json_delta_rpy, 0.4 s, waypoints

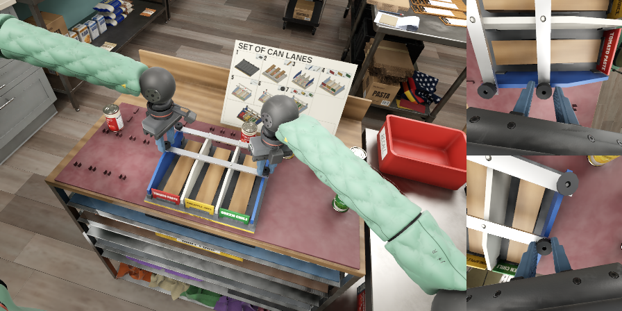R 709 -155 114, -1 0 -100, 70 -72 0, 24. L 638 142 115, 0 0 -100, -100 1 0, 33. Camera 190 -282 756, 60 27 -75, 48 -87 7

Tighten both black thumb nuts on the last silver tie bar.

{"right": {"position": {"x": -0.7, "y": -0.5, "z": 0.7}, "rotation": {"roll": 0.0, "pitch": -0.1, "yaw": -0.4}, "grip": 0.17}, "left": {"position": {"x": 0.2, "y": 0.7, "z": -0.2}, "rotation": {"roll": 0.0, "pitch": -0.1, "yaw": -0.5}, "grip": 0.17}}
